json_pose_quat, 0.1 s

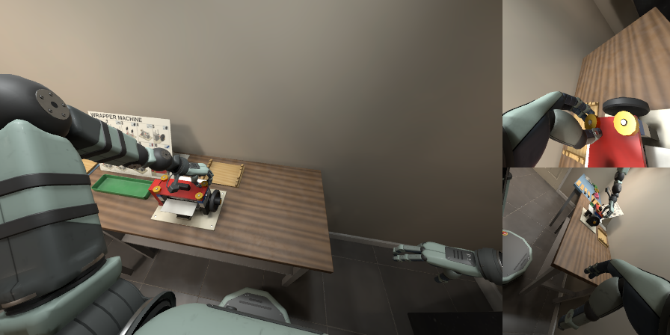R 299 -392 189, 0 0 -100, 42 91 0, 79, tips 13 -7 104, 20 85 106, 5 85 105, -9 34 55. L 477 265 152, 0 0 -100, -66 75 0, 20, tips 14 -23 104, 21 -55 105, 5 -55 105, -8 -34 52. Base. Camera 131 13 686, 65 12 -75, 18 -98 0
{"right": {"position": [0.299, -0.392, 0.189], "rotation": [0.002, -0.217, -0.976, -0.001], "gripper": 0.079, "thumb": [0.013, -0.007, 0.104], "index": [0.020, 0.085, 0.106], "middle": [0.005, 0.085, 0.105], "ring": [-0.009, 0.034, 0.055]}, "left": {"position": [0.477, 0.265, 0.152], "rotation": [0.001, 0.355, -0.935, 0.000], "gripper": 0.020, "thumb": [0.014, -0.023, 0.104], "index": [0.021, -0.055, 0.105], "middle": [0.005, -0.055, 0.105], "ring": [-0.008, -0.034, 0.052]}, "base": [0.000, 0.000, 0.000]}

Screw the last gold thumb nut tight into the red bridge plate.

{"right": {"position": [0.299, -0.393, 0.189], "index": [0.020, 0.084, 0.105]}, "left": {"rotation": [0.001, 0.200, -0.980, -0.001], "gripper": 0.005, "thumb": [0.014, -0.040, 0.099], "index": [0.019, -0.044, 0.102], "middle": [0.005, -0.046, 0.102], "ring": [-0.008, -0.034, 0.051]}}
